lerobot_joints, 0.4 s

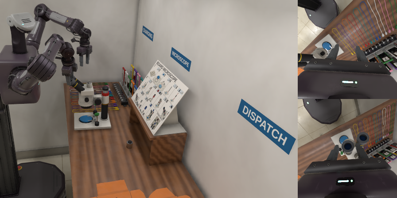R joints 146 52 -98 135 -65 46 -151, 311 -75 327, 8 32 -94, 30 89 33, 55. L joints 162 33 -137 111 -74 52 109, 418 201 326, -1 0 -100, 67 74 0, 54. Torso joints 654. Base. Camera 256 -1502 942, 33 83 -45, 94 -31 11
{"right_j1.pos": 146.5, "right_j2.pos": 51.6, "right_j3.pos": -97.5, "right_j4.pos": 135.5, "right_j5.pos": -65.1, "right_j6.pos": 45.7, "right_j7.pos": -150.5, "right_grip.pos": 50, "left_j1.pos": 161.6, "left_j2.pos": 32.7, "left_j3.pos": -136.6, "left_j4.pos": 111.3, "left_j5.pos": -73.8, "left_j6.pos": 52.2, "left_j7.pos": 108.8, "left_grip.pos": 49, "t1.pos": 654.1, "forward.pos": 0.0, "left.pos": 0.0, "turn_left.pos": 0.0}

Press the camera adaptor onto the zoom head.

{"right_j1.pos": 148.2, "right_j2.pos": 49.9, "right_j3.pos": -106.2, "right_j4.pos": 128.3, "right_j5.pos": -73.4, "right_j6.pos": 42.6, "right_j7.pos": -141.8, "right_grip.pos": 50, "left_j1.pos": 161.4, "left_j2.pos": 32.7, "left_j3.pos": -136.6, "left_j4.pos": 111.3, "left_j5.pos": -73.7, "left_j6.pos": 52.1, "left_j7.pos": 108.9, "left_grip.pos": 49, "t1.pos": 654.8, "forward.pos": 0.0, "left.pos": 0.0, "turn_left.pos": 0.0}
